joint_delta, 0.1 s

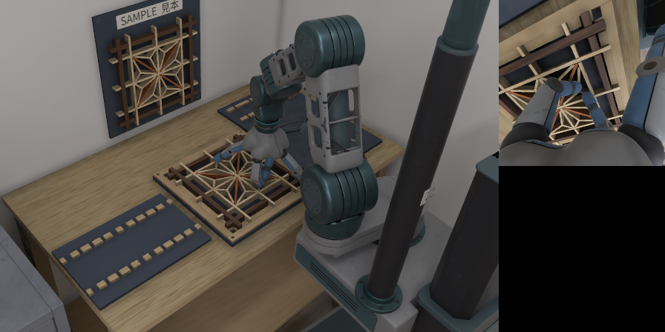R joints -82 95 15 128 0 38 -132, 378 95 849, 0 0 -100, -48 88 0, 8, tips 0 -14 158, 129 0 133, 0 14 158, -126 0 136. Torso joints 560. Base. Camera -408 785 1759, 59 -49 -64, -60 -80 5

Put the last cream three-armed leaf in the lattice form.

R500498504500501497501501t500501500i500500500m500500500r500500500 B500500500
